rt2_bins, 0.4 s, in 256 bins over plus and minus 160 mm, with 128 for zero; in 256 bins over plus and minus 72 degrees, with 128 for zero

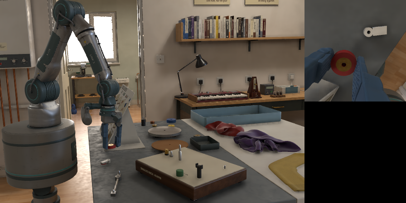R 325 -274 55, -7 -2 -100, -96 -26 8, 37. Base. Camera 309 -1601 460, 16 97 -16, 99 -17 -3

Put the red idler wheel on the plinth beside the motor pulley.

0 150 111 156 128 128 128 161 128 128 128
